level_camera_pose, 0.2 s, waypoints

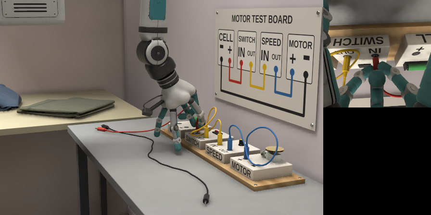R 92 321 1347, 47 86 22, 45 -45 78, 75, tips 0 -107 138, 111 -36 129, 5 8 142, 12 -17 93, -17 3 145. Base. Camera 383, 0 20 98, 100 1 0
R523580587547586522545455578075t500500500i500500500m500500500r500500500l500500500 B500500500

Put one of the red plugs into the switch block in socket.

R523580587546586522545456578071m495496497r500500499l509499496 B500499500
